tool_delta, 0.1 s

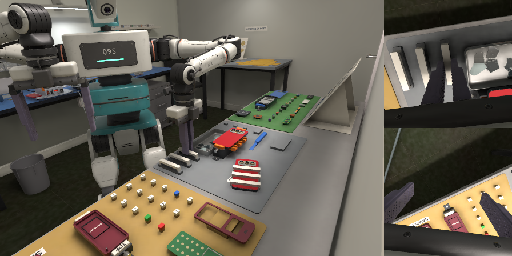R -342 226 535, 0 100 0, 96 0 29, 128. L -34 385 695, 0 100 0, 61 0 79, 12. Camera 417, -2 40 92, 100 5 0

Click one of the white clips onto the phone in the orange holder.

R500500500 L500500494500500500488
